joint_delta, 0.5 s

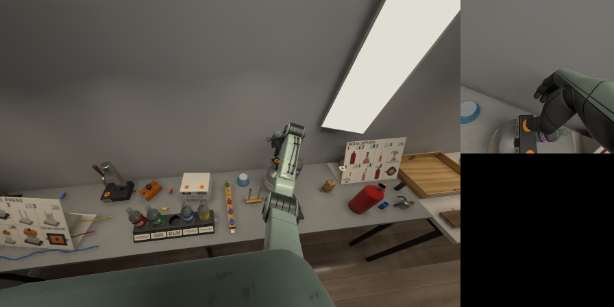R joints -64 48 59 10 -72 -16, 381 720 306, 0 0 -100, 19 98 0, 50, tips 19 21 149, 27 91 150, 5 91 150, -16 91 145. Torso joints 821. Base. Head 83 46. Camera 42 80 982, 8 69 -72, 99 -12 0

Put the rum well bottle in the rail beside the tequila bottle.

R499499503499499501500t500500500i500500500r500500500 B612500503
